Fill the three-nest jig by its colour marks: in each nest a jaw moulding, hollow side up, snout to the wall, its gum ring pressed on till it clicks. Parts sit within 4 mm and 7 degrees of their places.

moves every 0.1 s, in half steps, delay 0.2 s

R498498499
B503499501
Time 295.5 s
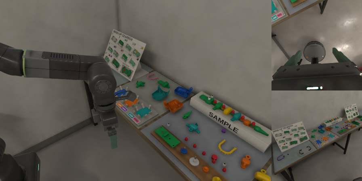C537 R476634365500600500535500406110e391539357

B510498505
B521495510
R503502503 B532493515
B541490519
B549489523
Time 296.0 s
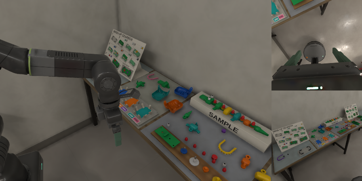C537 R481633368500600500537500407110e395539359

B556488526
B561487529
B564486530
B566485531
B567485531
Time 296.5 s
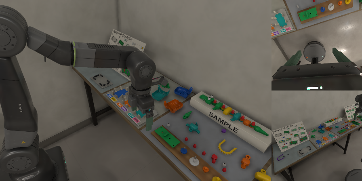C537 R508634386500600500546500411110e421539367

B565486531
B562487530
B557488527
B550489524
B542490520
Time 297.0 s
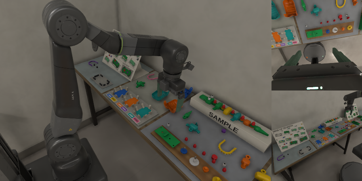C537 R535634407500600500555500416110e453539381

B533492516
R496498498 B523494511
B513497506
hold
hold
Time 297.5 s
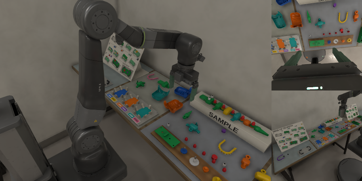C537 R552634423500600500560500420110e472539391

hold
hold
hold
hold
hold
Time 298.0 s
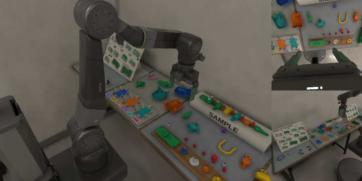C537 R552634423500600500560500420110e473539392

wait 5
R497498499
hold
hold
hold
R505514527500494500481
R514532560500482500500
R524548591500458500500
R531556608500436500500
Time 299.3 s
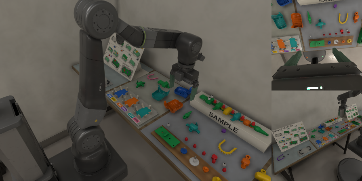C537 R552634425500600500562500421110e474540393

R532562617502426499500
R532562617502422499500
R531560616502420499500
R532562617502420499500
R532562617502420499500
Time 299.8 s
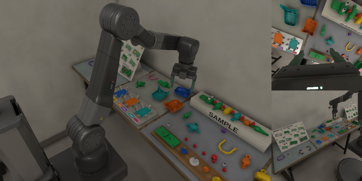C537 R560649454500600499594500466091e489549412

R532562617502420499500
R533560616502420499500
R532562615502422499500
R531566608502426499500
R528568596502434499500
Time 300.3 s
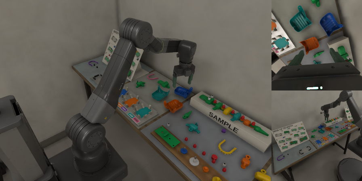C537 R569666485500600499592500538091e502568435

R518562566502454499500
R511548536502478499500
R504528514502492499500
R502516503
hold
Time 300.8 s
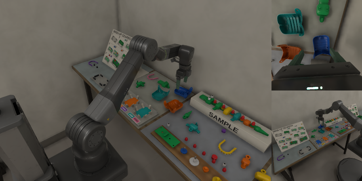C537 R575683507500600499564500577091e509591451

hold
hold
R499498498
R503502501
R514518508501498502500
R526536514
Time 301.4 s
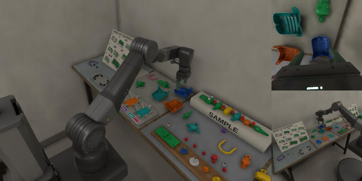C537 R575685507500600500563500578091e509592451

R521552510500498500500
R508554502
R501544497
R499530498
R499514498
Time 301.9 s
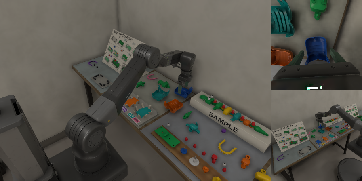C537 R579696510500600500562500579091e513602454

R499504498
hold
R499498498500500500480
hold
hold
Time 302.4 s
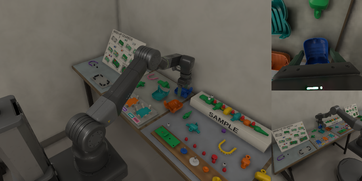C537 R579700510500600500562500579091e514604455

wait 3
R499498498500500500494
hold
hold
R498466497
R493432497
R473406498500508500500
R443406500500520500500
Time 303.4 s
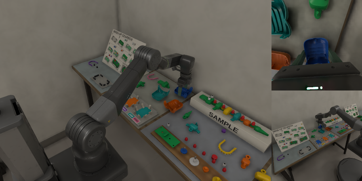C537 R579698510500600500562500579076e513603455

R407430502500540500500
R382462501500558500500
R371486501500566500500
R369496502500568500500
R367500503499568503500
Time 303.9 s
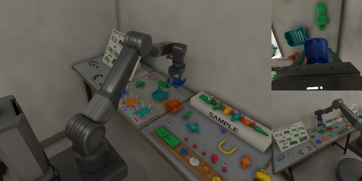C537 R561679510500600500581499559076e500583451

R369498502499570503500
R369498502501570502500
R369498502500570500500
R369498502500568500500
R369498502501568502500
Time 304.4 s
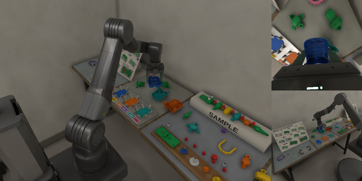C537 R526679512500600500600500499076e481569448

R370498500501570502500
R372502500501570502500
R378512502500562500500
R392524502498552501500
R425532500501534502500
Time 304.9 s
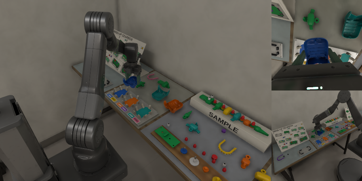C537 R491679512501600500580500440076e462562446

R460534500501516502500
R485526498
R496516498500502500500
hold
hold
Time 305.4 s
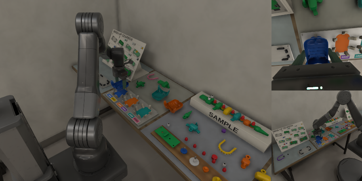C537 R474687513500600500561500421076e454564449

hold
hold
hold
R502498496
hold
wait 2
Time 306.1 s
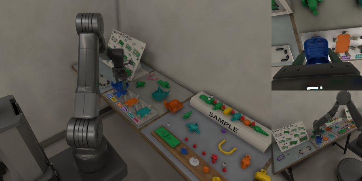C537 R474688513500600500561500421076e454564450

R498516497
R500532496500498500500
R500534496
R501526497
R498522497
R499520498
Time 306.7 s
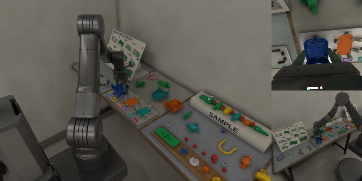C537 R474693513500600500561500421076e454566452

R501510497
R501502497
hold
hold
R501498497500500500515
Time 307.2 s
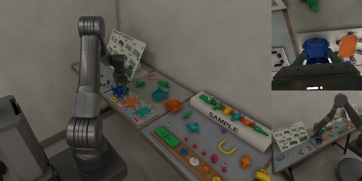C537 R474697513500600500561500421076e454569455

hold
hold
hold
R499482498
R499452498
R515430490
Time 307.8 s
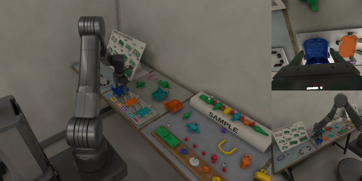C537 R474697512500600500561500421091e454569455

R547422477
R581438463
R603466454
R614488449500502500500
R619496448
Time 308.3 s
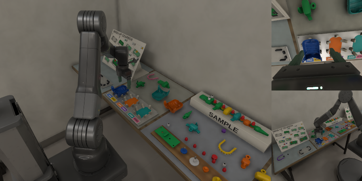C537 R480683510500600500561500421091e459560445

R618498447500502500500
R618500447
R618500447
R618498447
R618498447499502498500
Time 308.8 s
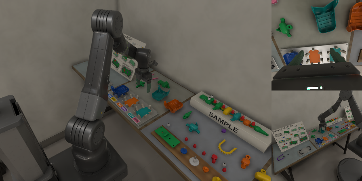C537 R514681495499600500560500420091e475559439

R618498447
R614502449502502499500
R607506452502502499500
R586512460
R558516473
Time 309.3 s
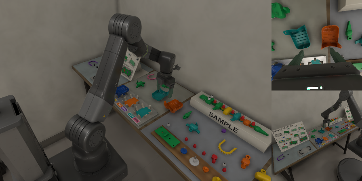C537 R543680483500600500560500420091e492563435

R531518485
R512514493
R503508498
R499502498
hold
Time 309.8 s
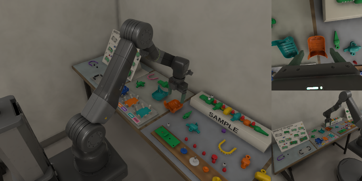C537 R560685475500600500559500419091e501568434

hold
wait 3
R497500499
hold
hold
hold
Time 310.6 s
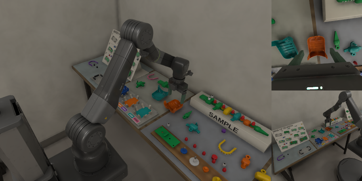C537 R560685475500600500559500419091e501568434

R496524498
R493548497
R493556497
R496548498
R499536498
R499526498
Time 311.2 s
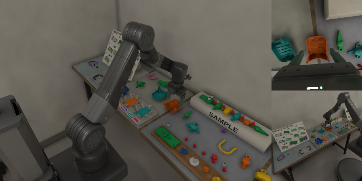C537 R559694475500600500559500419091e503571437

R499512498
R499504498
hold
R499498498500500500480
hold
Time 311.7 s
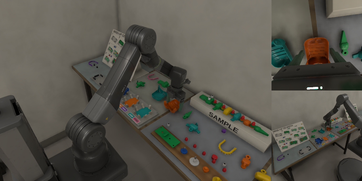C537 R559700475500600500559500419091e505575439

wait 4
R499498498500500500494
hold
hold
R499466498
R494430502
R468406506
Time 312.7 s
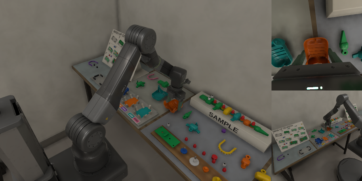C537 R559700475500600500559500419076e505575439

R435406510
R400432518
R377466523500498500500
R368490527
R365498526
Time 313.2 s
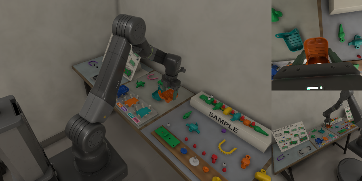C537 R550681477500600500559500419076e492561432

R365500526501498502500
R367500525501496502500
R373510524
R384522522
R417532515
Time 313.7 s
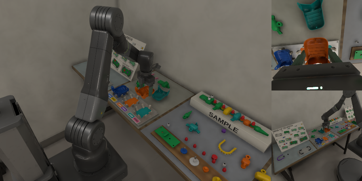C537 R511679485501600500561500421076e472554433

R455536507
R482530502
R494518499500498500500
hold
R501500497500500500500
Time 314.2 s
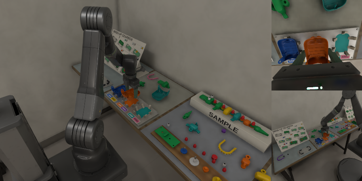C537 R492687489500600500561500421076e464556438

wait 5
R501498497
hold
hold
R501518497
R501536497
R501538497
